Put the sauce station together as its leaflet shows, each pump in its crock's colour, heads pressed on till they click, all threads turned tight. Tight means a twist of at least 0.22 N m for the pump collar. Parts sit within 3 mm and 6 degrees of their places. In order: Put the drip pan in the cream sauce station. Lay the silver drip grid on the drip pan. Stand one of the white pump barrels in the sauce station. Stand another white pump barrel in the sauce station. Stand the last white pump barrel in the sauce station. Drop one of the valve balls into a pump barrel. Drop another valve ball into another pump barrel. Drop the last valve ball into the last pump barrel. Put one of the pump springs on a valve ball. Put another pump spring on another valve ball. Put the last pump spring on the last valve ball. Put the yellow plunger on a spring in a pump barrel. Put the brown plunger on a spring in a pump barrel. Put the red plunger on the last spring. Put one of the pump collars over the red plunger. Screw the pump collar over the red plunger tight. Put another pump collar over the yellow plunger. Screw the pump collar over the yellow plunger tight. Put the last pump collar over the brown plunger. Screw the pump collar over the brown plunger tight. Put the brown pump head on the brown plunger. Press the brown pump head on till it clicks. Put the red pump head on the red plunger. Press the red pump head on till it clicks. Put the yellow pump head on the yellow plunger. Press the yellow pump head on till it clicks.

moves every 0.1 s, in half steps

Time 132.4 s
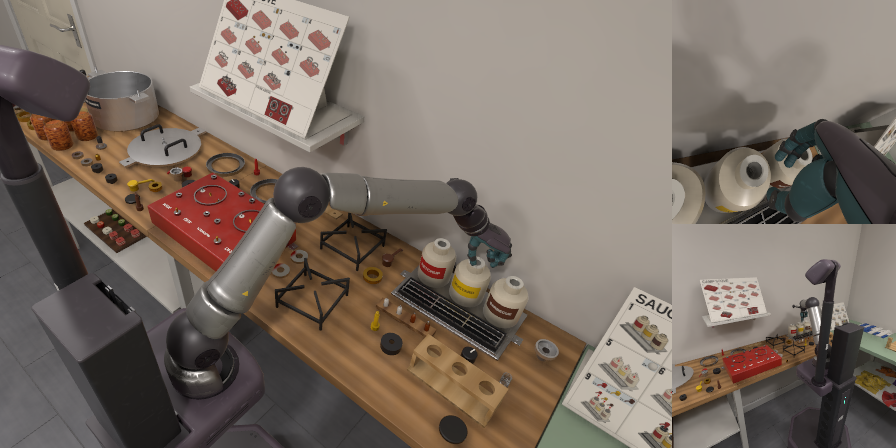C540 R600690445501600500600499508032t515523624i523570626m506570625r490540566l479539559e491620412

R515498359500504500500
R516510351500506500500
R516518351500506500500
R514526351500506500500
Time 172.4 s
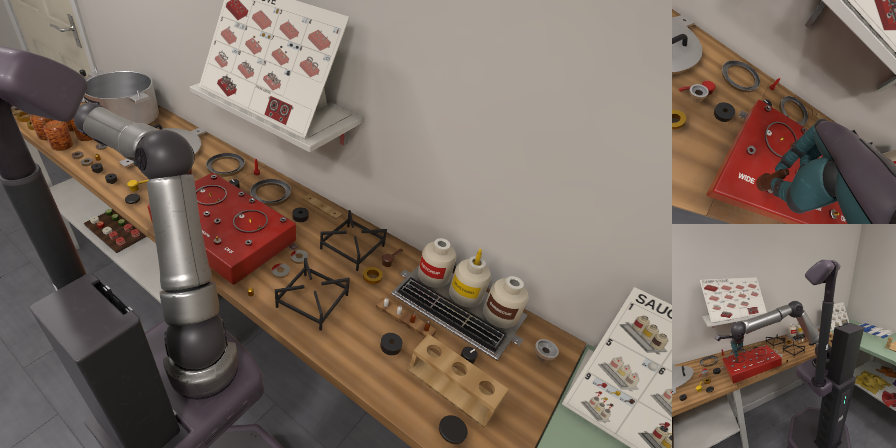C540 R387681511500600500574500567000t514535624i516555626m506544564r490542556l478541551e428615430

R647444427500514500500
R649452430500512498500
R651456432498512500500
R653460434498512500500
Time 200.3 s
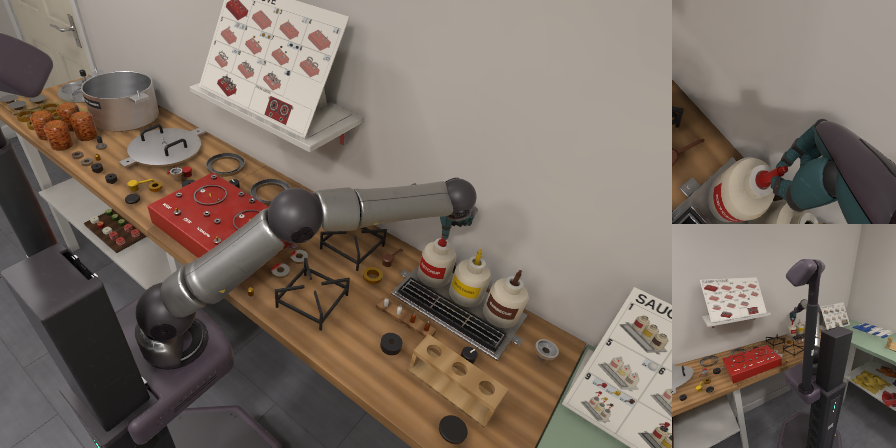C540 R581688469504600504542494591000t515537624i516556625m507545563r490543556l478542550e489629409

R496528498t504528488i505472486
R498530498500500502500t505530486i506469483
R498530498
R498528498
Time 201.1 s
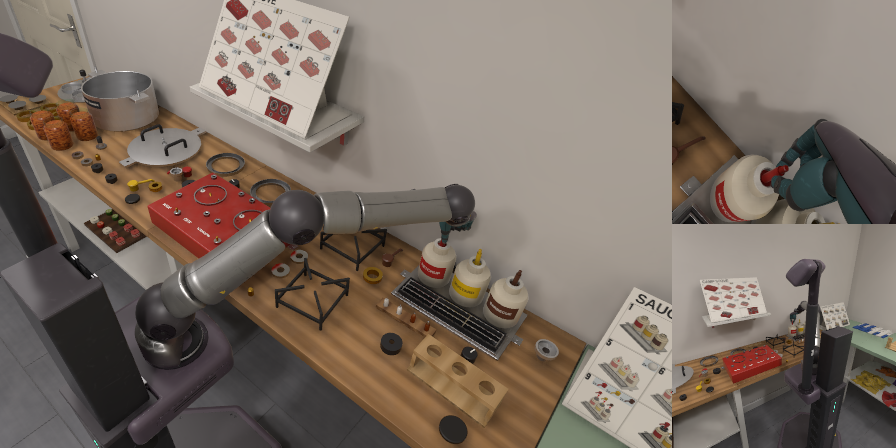C540 R581691469504600505542494590000t515538623i516556625m507545563r490543556l478542550e489630409

hold
hold
R496506498t504523491i505476489
R496500498t501508497i501491497
Rt500499500i500501500
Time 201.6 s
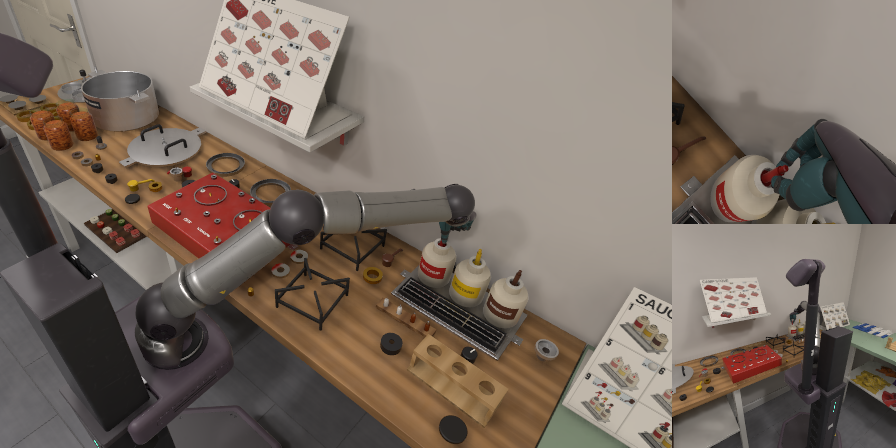C540 R581691469503600505542494590000t515538624i516557625m507545563r490543556l478542550e489630409

Rt500497500i500503500
Rt500495500i499504500
Rt500491500i499508499m500499505r500498504l500499504
R498496500i499508500m500499504r500499504l500499503
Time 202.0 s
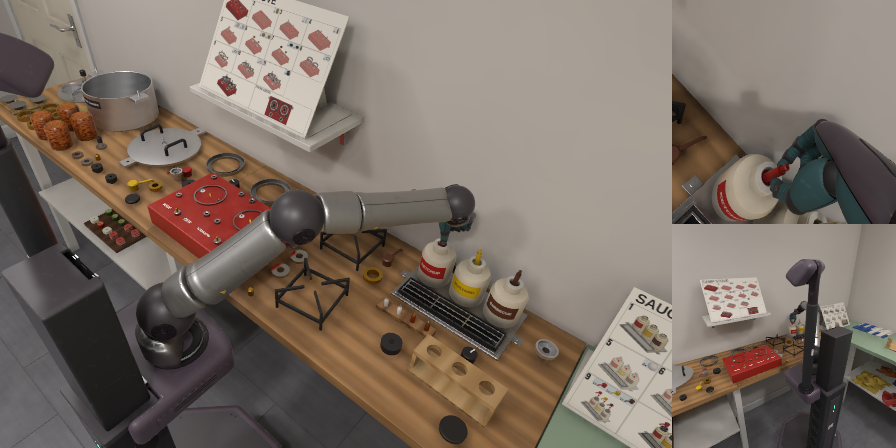C540 R581692469503600504542495591006t515532624i515562625m507545563r490543556l478541551e489630409

R498496500t500495501i500505500m500499508r500498507l501498506
R498494500m499500504r500500504l501499502
R498486500m499501504r500500504l501498503
R498476500m500500502r500500502l501499503
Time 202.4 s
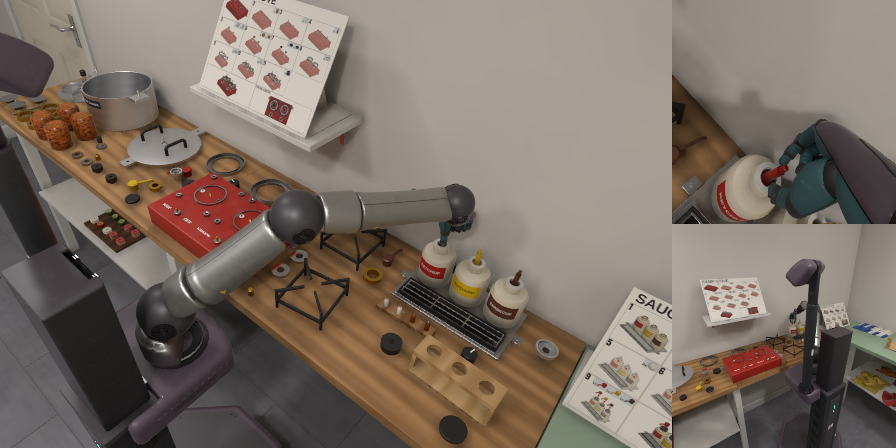C540 R581691469503600504542495591014t515527624i515567625m506544570r490541562l478540556e489630409

R498466500m500500502r500500502
R498464498m500500502r500500502
R498472498m500500502l500500501
Rm500500502r500499501
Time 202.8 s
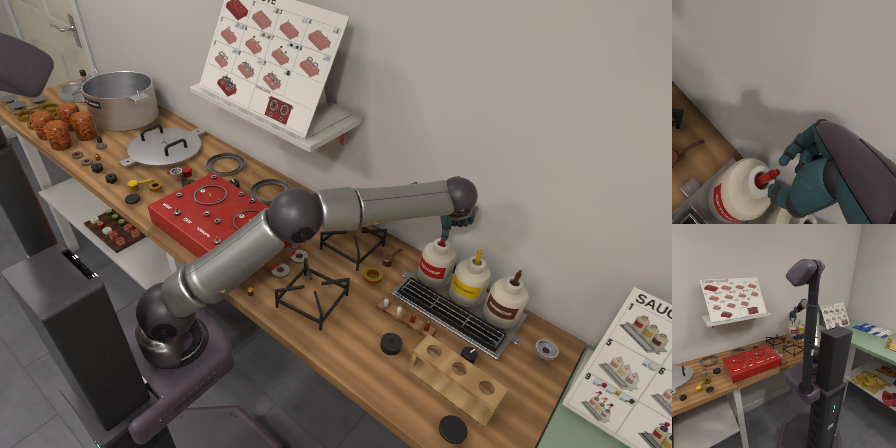C540 R581686469503600504542495590014t515527625i515567625m506544572r490541565l479539559e489629409

Rr500499501
Rm500500501
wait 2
Rt500499500i500501501m500500501
R496498500t500491502i500511503m499501512
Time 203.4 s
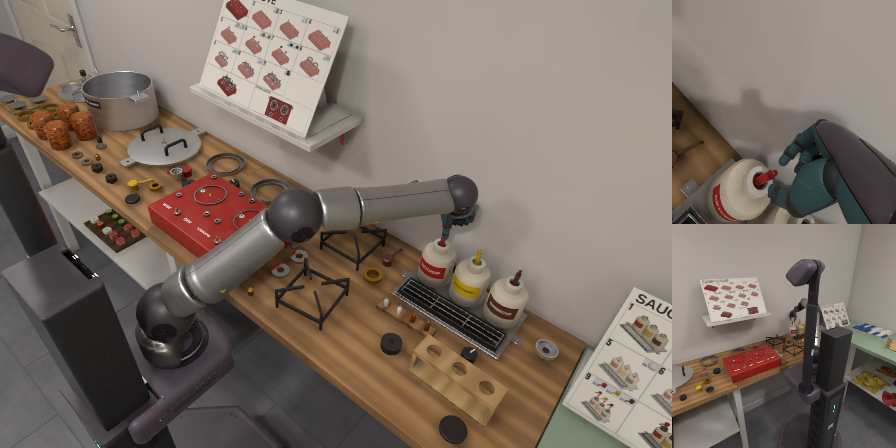C540 R581686469503600504542495591014t515527625i515568626m506543574r490540566l479539559e488629409

Rt500477502i503524502m498509532
Rt500467500i506532499m497543548
Rt500469497i506528496m498558539
Ri506516496m502549518
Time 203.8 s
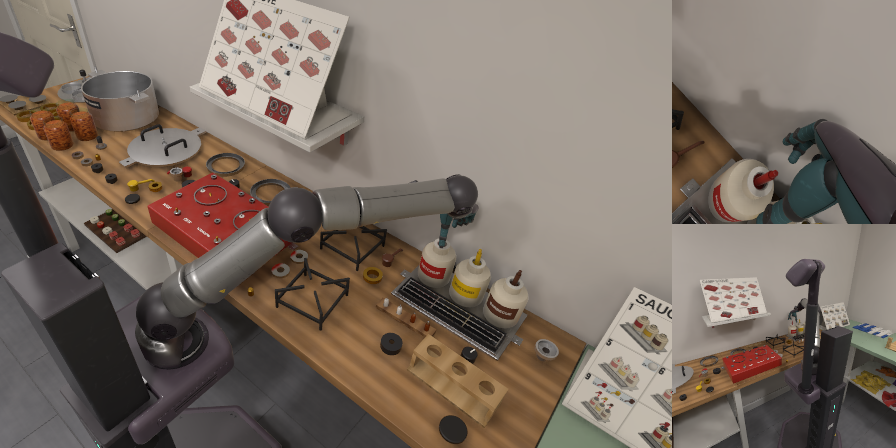C540 R581686469503600504542495591088t515493625i521602625m503588626r490540566l479539559e488629409

Rm503529502
hold
hold
hold
hold
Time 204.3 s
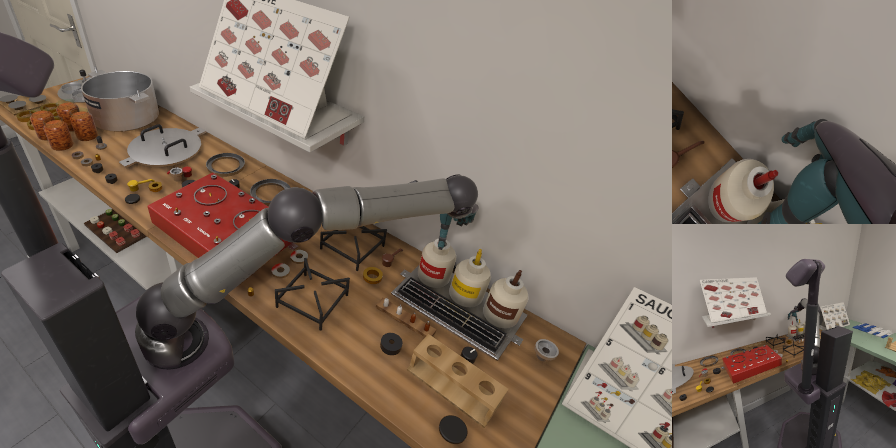C540 R581686469503600504542495591096t515488623i523601626m506606625r490540566l479539559e488629409

R477488488t500508501i500499499m500495500
R451480479t500516501i500491499m500487500
R414472472t500516501i500492499
R384472472t500512500m500487500
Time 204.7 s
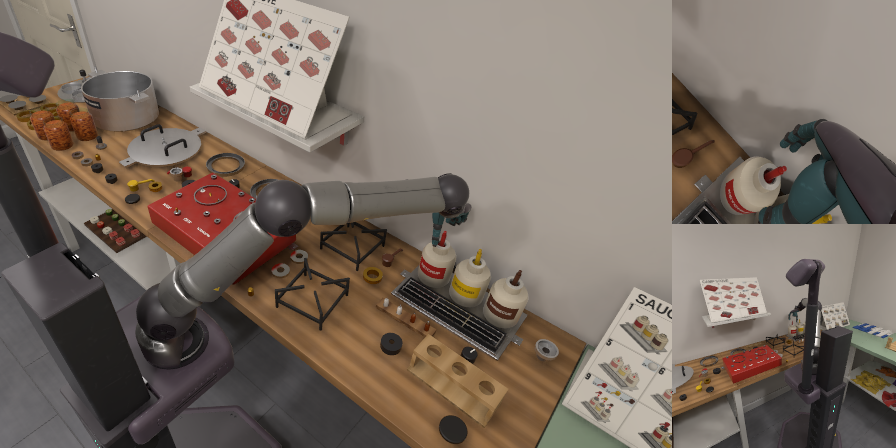C540 R576684466503600504542495590078t515501624i523593626m506596625r490540566l479539559e483623406

R363476481500502500500i501498499m500495500
R352480490i500494500m500495500
R349484504498502502500t500505500i500497500m500499500
R349488512t501514500i500493501m500494500r500500498l500501499
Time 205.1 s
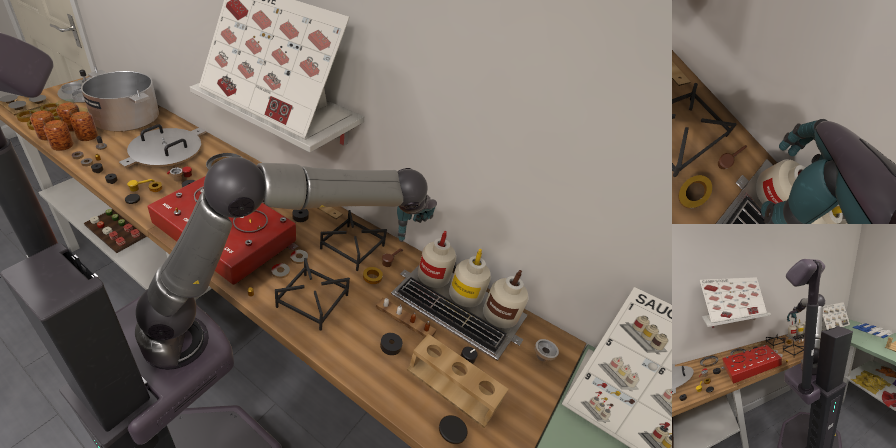C540 R551680464503600504543495590065t515509624i523588625m506589625r490540566l479539559e465609402

R352490522t500499500i500498500m500497500r501500500l500501501
R354492530t500496500r500500501
R355492539500502502500r500500501
R357494545
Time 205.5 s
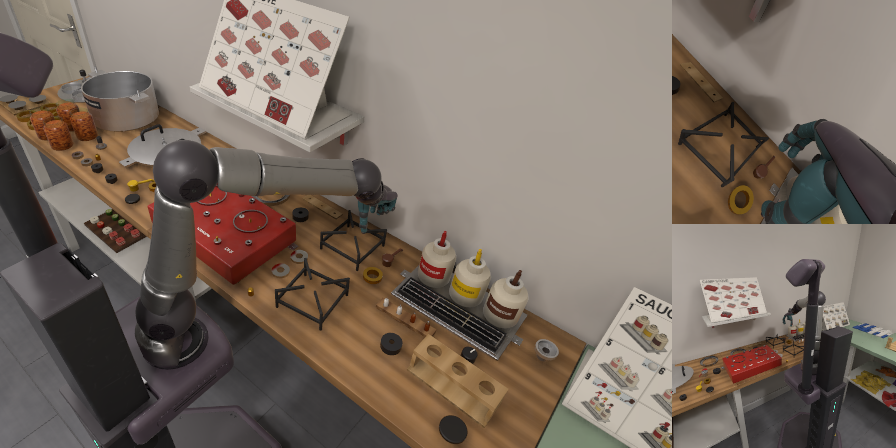C540 R528679469503600504544495590063t515508624i524586625m506586625r490540566l478539560e446602401

R358496551
R362498555498502502500
R364500561
R367502565
